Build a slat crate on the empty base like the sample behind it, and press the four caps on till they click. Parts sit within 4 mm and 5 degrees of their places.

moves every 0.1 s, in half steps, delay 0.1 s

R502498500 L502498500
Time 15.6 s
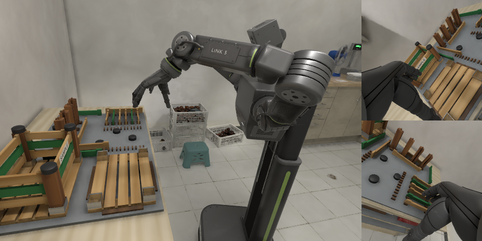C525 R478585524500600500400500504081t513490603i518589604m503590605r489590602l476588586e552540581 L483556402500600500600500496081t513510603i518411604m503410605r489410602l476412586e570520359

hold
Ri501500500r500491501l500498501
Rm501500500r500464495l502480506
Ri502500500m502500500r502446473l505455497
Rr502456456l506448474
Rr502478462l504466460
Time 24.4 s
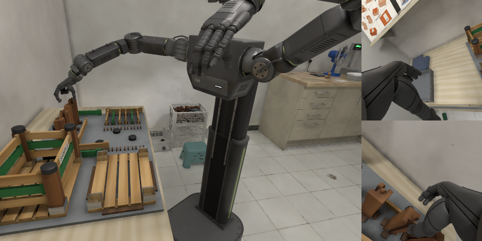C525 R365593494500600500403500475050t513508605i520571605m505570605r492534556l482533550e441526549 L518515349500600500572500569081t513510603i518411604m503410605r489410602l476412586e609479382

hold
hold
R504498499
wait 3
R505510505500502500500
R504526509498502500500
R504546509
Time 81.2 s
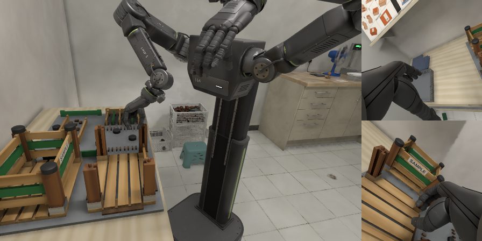C525 R462586423499600497401498484021t512522605i520556605m505556605r491533556l482533550e453493470 L518515349500600500572500569081t513510603i518411604m503410605r489410602l476412586e609479381

R396492590502498500500
R398508590502498500500
R398522590502498500500e445542632
R401536587502496500500e443572642
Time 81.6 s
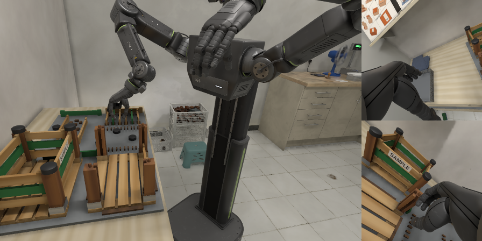C525 R444585438499600498402499482021t512522605i520556605m505556605r491533556l482532550e443491491 L518515349500600500572500569081t513510603i518411604m503410605r489410602l476412586e609479381

R401546587e450598647
R403552585e464606646
R403556585500498502500e483608638
R405556585e500602631
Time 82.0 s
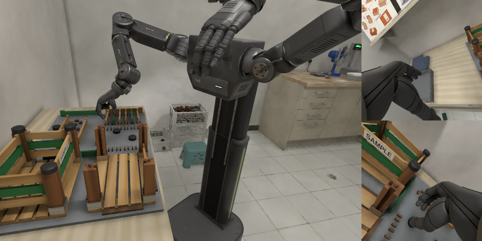C525 R428593452500600499402500480021t512522605i520556605m505556605r491533556l482532550e434505516 L518515349500600500572500569081t513510603i518411604m503410605r489410602l476412586e609479381

R405556585500498502500e514596618
R405556585e521582606
R405556585500498500500e526568587
R403554585500498500500e526556570 Le495500497
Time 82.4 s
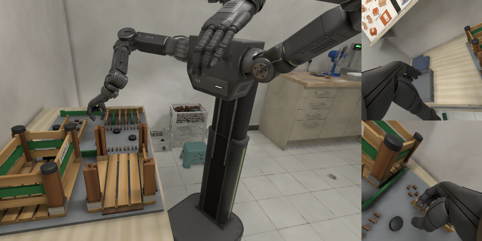C525 R411602466500600499402500479021t512522605i520556605m505556605r491533556l482532550e435521537 L518515349500600500572500569081t513510603i518411604m503410605r489410602l476412586e609480381

R405554583500498500500e524546550
R405554583500498502500
R404554581500496502500
R411550575
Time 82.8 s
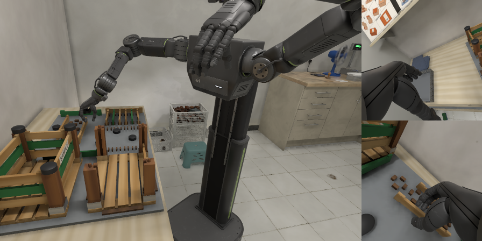C525 R395612480501600500402501478021t512522605i520556605m505556605r491533556l482532550e440529547 L518515349500600500572500569081t513510603i518411604m503410605r489410602l476412586e609480381

R423542565
R444530546
hold
R489506508
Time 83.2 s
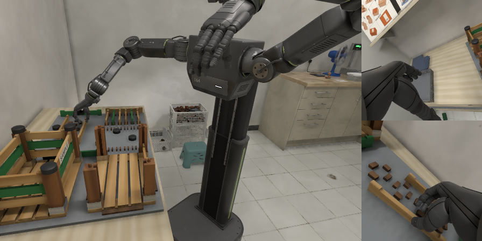C525 R382619491501600500403501476021t512522605i520556605m505556605r491533556l482532550e440531548 L518515349500600500572500569081t513510603i518411604m503410605r489410602l476412586e609480381

hold
hold
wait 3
R504498497
hold
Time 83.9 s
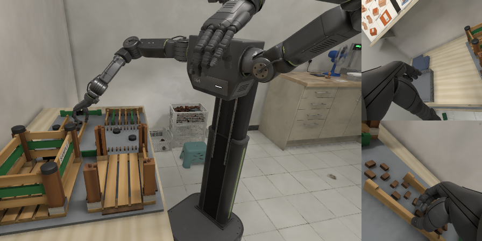C525 R382620491500600500403500477021t512522605i520556605m505556605r491533556l482532550e440532547 L518515349500600500572500569081t513510603i518411604m503410605r489410602l476412586e609480381

hold
R504498499
hold
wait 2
R500510500
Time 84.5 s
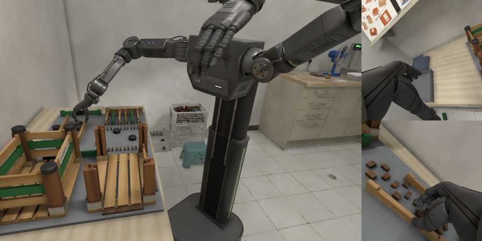C525 R382620491500600500403500477021t512522605i520556605m505556605r491533556l482532550e440532547 L518515349500600500572500569081t513510603i518411604m503410605r489410602l476412586e609480381

R498524498502498500500
R498538498
R498544500t500503500i499498500m500498500
R500540500t500505500i499495500m500496500
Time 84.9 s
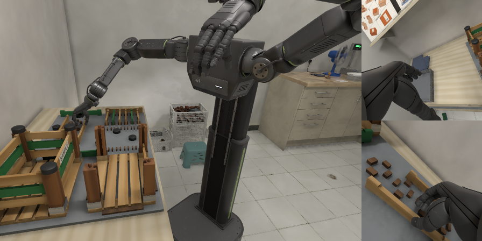C525 R381624490501600501403501476021t512522605i520556605m505556605r491533556l482532550e439533545 L518515349500600500572500569081t513510603i518411604m503410605r489410602l476412586e609480381

R502530502t500505500
R502518500t500505500i500495500m500496500
R502508502t500505500i500495500m500496500
Rt500505500i500495500m500496500
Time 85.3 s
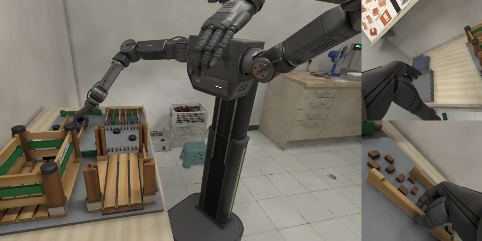C525 R381629490501600501403501476010t513528605i520550605m505551605r491533556l482532550e438535542 L518515349500600500572500569081t513510603i518411604m503410605r489410602l476412586e609480381

Rt500505500i500495500m500496500
Rt500500499i500500499m500496501
Rt500504499i500497499m500499500
R502484500t501510497i499495498m500498498r500501498l500501499
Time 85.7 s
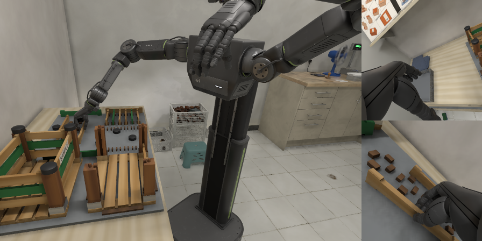C525 R381629490500600501403501476007t512529605i520548606m505548606r491533556l482532550e438536542 L518515349500600500572500569081t513510603i518411604m503410605r489410602l476412586e609480381

R504456499t502516495i499493498m500496497r500500497l501500498
R510422488498496500500m500494496
R521396471498488500500i498492498m499493497r500500498l501500498
R533386450500480500500i498492497r500500498l501500498
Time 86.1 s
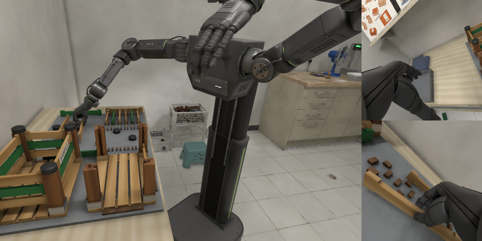C525 R382622489500600500403500475004t512531605i520547606m506548605r492533553l482533548e439534545 L518515349500600500572500569081t513510603i518411604m503410605r489410602l476412586e609480381

R542386434500474500500t502514495r500500498
R548390425500470500500r500500498l500500498
R551394418500468500500
R554398416500470500500r500500498l500500498
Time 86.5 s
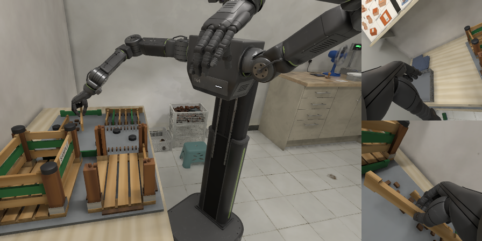C525 R388603479500600500408500461004t512531605i520547606m505548605r492533551l482533546e441529550 L518515349500600500572500569081t513510603i518411604m503410605r489410602l476412586e609480381

R557402411500472498500e487472474 Le498500498
R561412406500478498500r500501498l500501498e479470459
R563422399500486498500e475466446
R568436394
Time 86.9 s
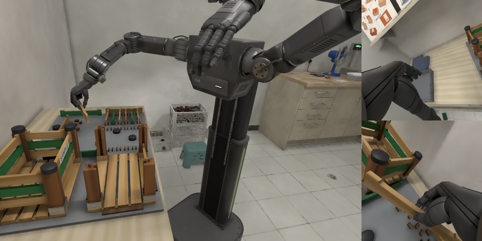C525 R397587463500600500415500448004t512531605i520547606m505548605r492534549l482533544e440525547 L518515349500600500572500569081t513510603i518411604m503410605r489410602l476412586e609480381

R571450388500500500500
R573464385500508500500r500501499l500501499
R576476383500514500500
R576486383500520500500e478478362
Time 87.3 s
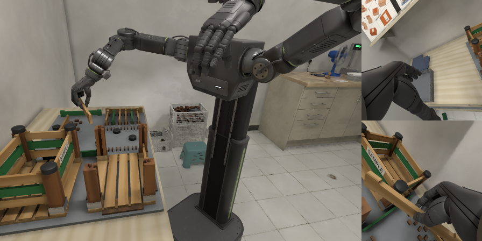C525 R409579444500600501414501448004t512531605i520547606m505548605r492535548l482534543e434520534 L518515349500600500572500569081t513510603i518411604m503410605r489410602l476412586e609480381

R578492380500524500500e488468351
R578498380500526500500r500501499e504450340
R578498380500526500500e523440332
R576498381500526500500e543434330
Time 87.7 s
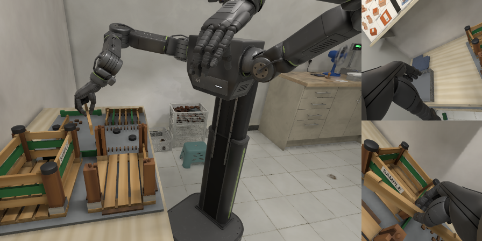C525 R421578424501600501408501461004t512531605i520547605m505548605r492536547l482535543e432515510 L518515349500600500572500569081t513510603i518411604m503410605r489410602l476412586e609480381

R574498383498526500500e560444333
R565510399498522500500e564462354
R547534429498516500500e550494392
R527542462
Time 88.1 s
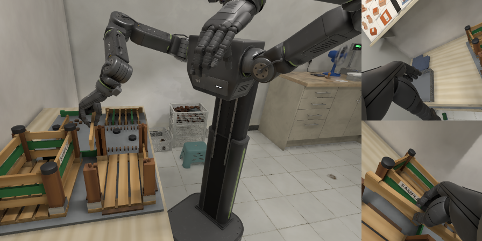C525 R433579405501600501403501474004t512531605i520547605m505548605r492536547l482535543e440505482 L518515349500600500572500569081t513510603i518411604m503410605r489410602l476412586e609480381

R510532488
hold
hold
hold
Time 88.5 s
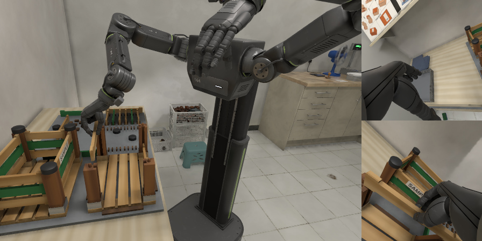C525 R435584401501600501403501477004t512531605i520547605m505548605r492536547l482535543e443507474 L518515349500600500572500569081t513510603i518411604m503410605r489410602l476412586e609480381

hold
hold
hold
R499500504
